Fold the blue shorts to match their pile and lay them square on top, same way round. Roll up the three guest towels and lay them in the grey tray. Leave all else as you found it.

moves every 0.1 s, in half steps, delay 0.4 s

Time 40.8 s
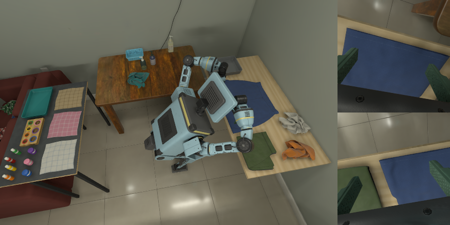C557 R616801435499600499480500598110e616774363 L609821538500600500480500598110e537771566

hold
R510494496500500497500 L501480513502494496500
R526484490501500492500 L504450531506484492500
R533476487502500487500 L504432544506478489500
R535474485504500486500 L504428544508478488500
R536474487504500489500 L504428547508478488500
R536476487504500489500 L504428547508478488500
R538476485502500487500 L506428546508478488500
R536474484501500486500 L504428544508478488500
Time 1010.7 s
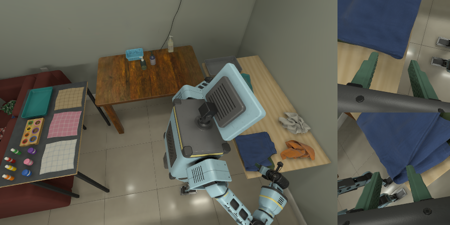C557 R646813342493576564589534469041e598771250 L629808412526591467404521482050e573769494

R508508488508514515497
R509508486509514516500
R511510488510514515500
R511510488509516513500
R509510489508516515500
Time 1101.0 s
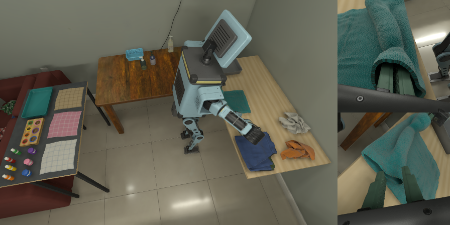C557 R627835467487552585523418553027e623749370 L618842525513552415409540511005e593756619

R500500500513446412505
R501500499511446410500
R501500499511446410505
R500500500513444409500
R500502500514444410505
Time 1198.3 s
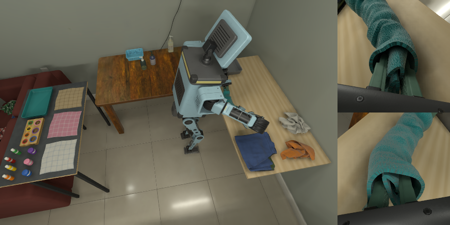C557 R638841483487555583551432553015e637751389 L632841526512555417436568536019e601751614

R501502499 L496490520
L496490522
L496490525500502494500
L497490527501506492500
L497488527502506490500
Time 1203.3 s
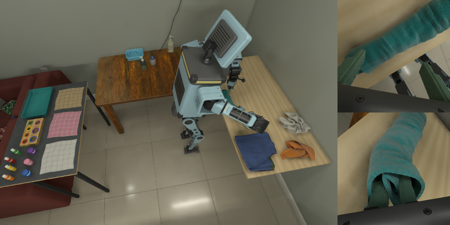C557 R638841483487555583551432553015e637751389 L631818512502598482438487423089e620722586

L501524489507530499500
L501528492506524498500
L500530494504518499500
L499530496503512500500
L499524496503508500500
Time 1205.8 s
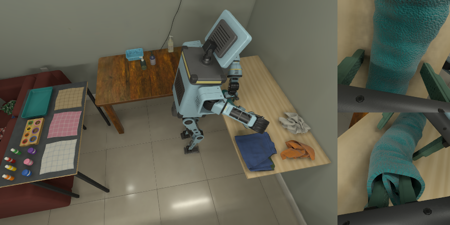C557 R638841483487555583551432553015e637751389 L631847505500600497401499484092e628743566

hold
hold
L500500500500500500488
hold
hold
hold
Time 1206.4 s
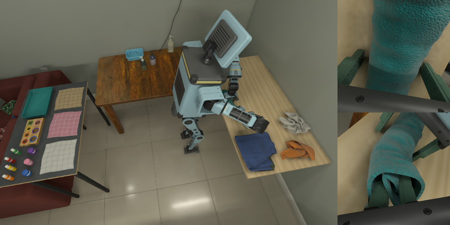C557 R638841483487555583551432553015e637751389 L631848505501600496401500484092e628745568

L500500500500500500488
hold
hold
hold
L500500500500500500490
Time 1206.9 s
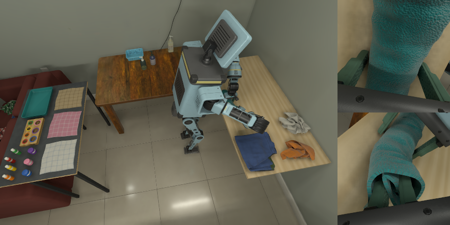C557 R638841483487555583551432553015e637751389 L631848505501600496401500484080e628745568

L500500500500500500490
L500500500500500500497
hold
hold
hold
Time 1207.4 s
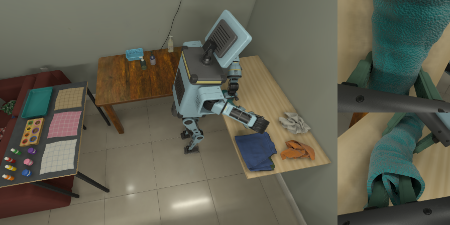C557 R638841483487555583551432553015e637751389 L631848505501600496401500484058e628745568

L500500500500500500490
hold
L500500500500500500497
hold
L500500500500500500490
hold
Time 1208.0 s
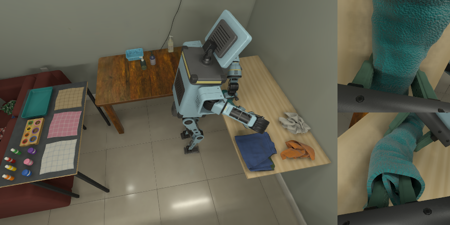C557 R638841483487555583550432553015e637751389 L631848505501600496401500484045e628745568

L501502501500500500497
hold
L499502501500500500490
L500500500500500500490
L500500500500500500493
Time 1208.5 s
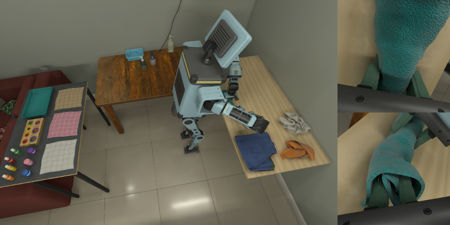C557 R638841483487555583551432553015e637751389 L631848505501600496401500484034e628745568

hold
hold
hold
hold
hold
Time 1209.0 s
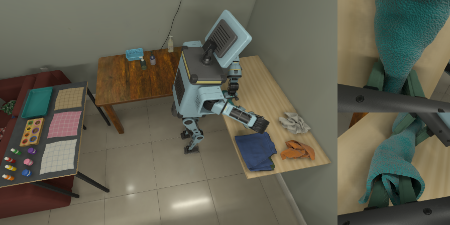C557 R638841483487555583551432553015e637751389 L631848505501600496401500485024e628745568

hold
R500500500500500500510
R500500500500500500506
hold
hold
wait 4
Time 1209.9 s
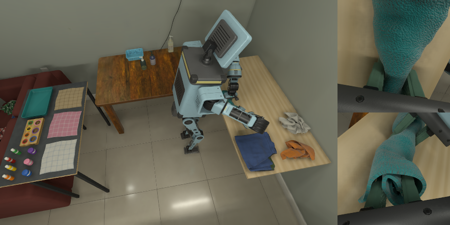C557 R638841483487555583550432553022e637751389 L631848505501600496401500485024e628745568

R500498497
R501496492
R502492485
R503492482
R503490479
R506488476
R506488473
R505488472500496494500
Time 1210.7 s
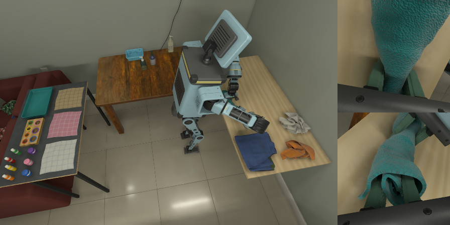C557 R638840482487555583550432553022e636750388 L631848505501600496401500485024e628745568

R505486472501494492500
R503486473501494492500
R503486476502494490500
R504488478502494490500
R503488479502494493500
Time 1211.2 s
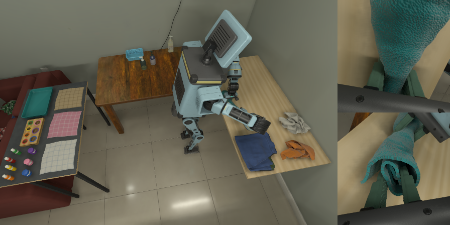C557 R639837476487555583549431554022e635746384 L631848504501600496401500485024e628745568

R501490480500494494500e487492482
R501492483500496494500
R502492485500498494500
R502494490502498496500
hold
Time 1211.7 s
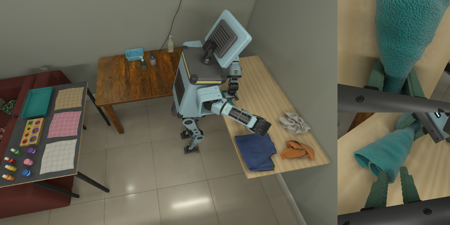C557 R640833469487555583540426555021e632741380 L631848505501600496401500485024e628745568

hold
hold
L501488501
L501474501501502501500
L503466503
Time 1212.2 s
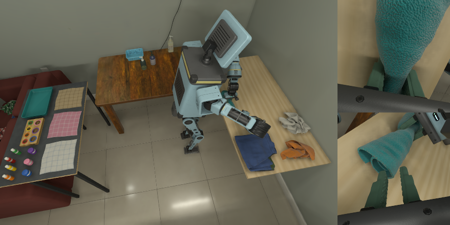C557 R640832466487554583535424555021e630740377 L631848505501600496401500485024e627745568

L504464504500502500500
L504462504500504500500
L502462506
L501466507501504501500
L502468509
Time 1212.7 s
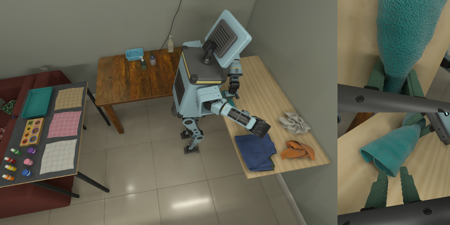C557 R640832466487554583535424555021e630740377 L632841505500600496401500486023e627740570

L506472510500508500500
L506476513500512500500
L503476519500514500500
L504476523500516500500
L505476530501516501500
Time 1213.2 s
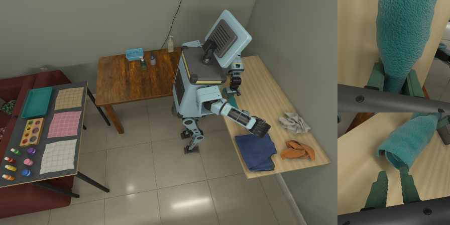C557 R640832466487554583535424555021e630740377 L633833507500600497401500490023e627735572

L506476537501518501500
L507476542501518499500e485474534
L506478546501518499500e484474536
L507478550501518501500e479478543
L506478556501518501500e474482547
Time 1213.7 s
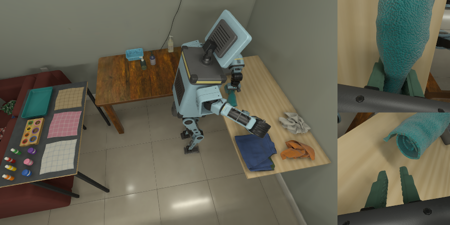C557 R640832466487554583535424555021e630740377 L634826514499600497400500504023e625730579

L506480558500520500500e472484546
L506484558500520500500
L505486560501520501500
L506486561503520500500e466502552
L505490560501520499500e463516554
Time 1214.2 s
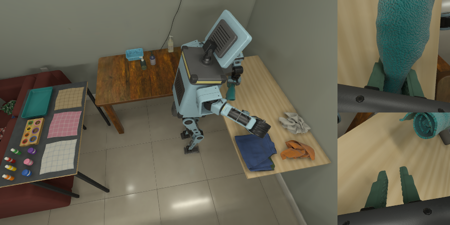C557 R641832466487554583535424555021e630740377 L636820528499600498402500521023e619723590

L503494558500520500500
L505496557501522501500
L505496554503522500500e466510540
L505496554501522499500e462520542
L504498555500524500500e462516539
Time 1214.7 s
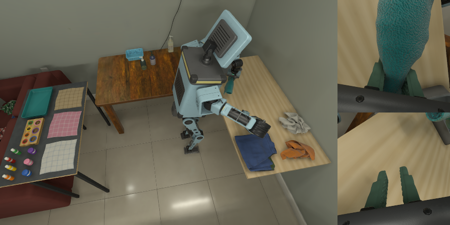C557 R641832466487554583535424555021e630740377 L637816544499600498408500539023e609723604

L504496555500524500500
L504500555501522501500
L506496556501522499500
L504498555501522499500
L501498555501522499500e463518527
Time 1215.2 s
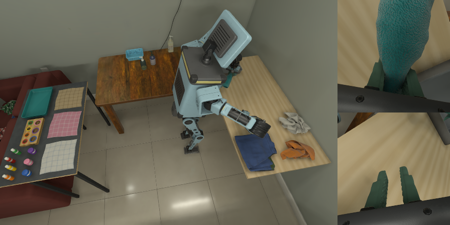C557 R640832466487554583535425555021e630740377 L639815561499600499420500560023e597727617

L502498557501522501500e463520525
L502498554501522501500e468510521
L504496553501522499500e469502516
L501502552500520500500e474504515
L502496551500520500500
